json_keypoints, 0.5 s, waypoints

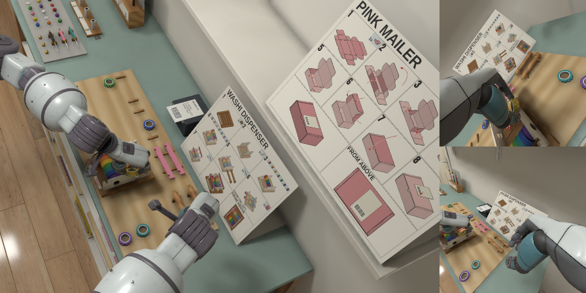R 755 -346 295, -12 29 -95, 92 40 0, 26, tips 21 35 153, 30 81 155, 6 81 155. L 727 -43 114, 7 21 -98, -95 32 0, 19, tips 22 -32 153, 22 -86 155, 9 -56 78. Base. Camera 403 -839 1388, 39 48 -79, 88 -45 16
{"right": {"points": [769.5, -380.5, 408.6, 733.5, -354.9, 294.7, 775.9, -336.6, 294.8], "thumb": [21.1, 34.5, 153.2], "index": [30.1, 80.9, 154.7], "middle": [5.6, 81.4, 154.6]}, "left": {"points": [719.1, -67.8, 231.4, 708.9, -36.6, 114.3, 746.0, -49.2, 114.3], "thumb": [21.6, -31.5, 152.8], "index": [22.4, -85.9, 154.5], "middle": [8.9, -56.3, 78.4]}, "base": [0.0, 0.0, 0.000]}

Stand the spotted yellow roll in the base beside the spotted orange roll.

{"right": {"points": [769.7, -380.5, 408.7, 733.6, -355.2, 294.7, 776.1, -336.7, 294.7], "thumb": [21.0, 34.7, 153.2], "index": [30.1, 81.4, 154.6], "middle": [5.6, 81.5, 154.6]}, "left": {"points": [755.5, 43.7, 222.9, 740.2, 0.7, 111.2, 764.3, -1.1, 111.2], "thumb": [22.5, -43.7, 150.7], "index": [24.2, -73.3, 151.9], "middle": [8.9, -56.3, 78.3]}, "base": [0.1, 0.1, 0.000]}
